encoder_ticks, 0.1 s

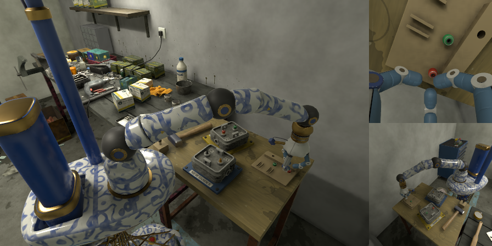R joints 8 67 -2 45 3 67 -32, 692 -99 43, 1 0 -100, 93 37 1, 17, tips 0 -21 133, 11 7 133, -13 7 133. Torso joints 544. Base. Camera 111 -560 708, 23 79 -56, 95 -31 -5
2141,2808,2022,2565,2077,2812,1687,17,0,-21,133,11,7,133,-13,7,133,544,0,0,2048

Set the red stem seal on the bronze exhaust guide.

2141,2808,2022,2565,2077,2812,1687,7,0,-16,133,6,4,133,-8,4,133,544,0,0,2048
